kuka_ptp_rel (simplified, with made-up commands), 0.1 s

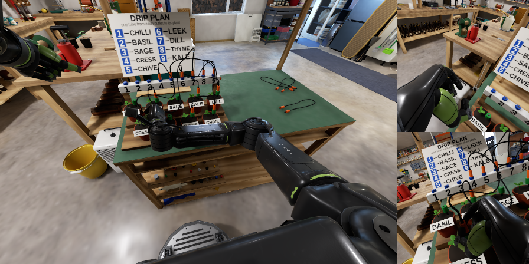R joints 69 10 -84 101 -2 -78 139, 555 123 127, 54 67 -52, 83 -51 22, 0, tips 20 35 105, 19 56 107, 7 45 63, -10 43 56, -22 42 51. L joints 124 57 -99 110 64 -79 125, 562 258 324, 57 -40 -71, -57 -82 1, 12, tips 18 -28 106, 17 -66 108, 6 -43 74, -10 -40 66, -21 -39 60. Torso joints 373. Base. Camera 98 -14 490, 66 -14 -74, -21 -98 0

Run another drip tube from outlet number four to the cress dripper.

R: PTP_REL {A1 -0.16, A2 -0.03, A3 -0.61, A4 -0.27, A5 -1.15, A6 0.14, A7 -0.04}
R: GRIP(0.0)
L: PTP_REL {A1 -0.02, A2 -0.02, A3 -0.01, A4 -0.05, A5 0.00, A6 0.03, A7 -0.02}
L: GRIP(11.8)
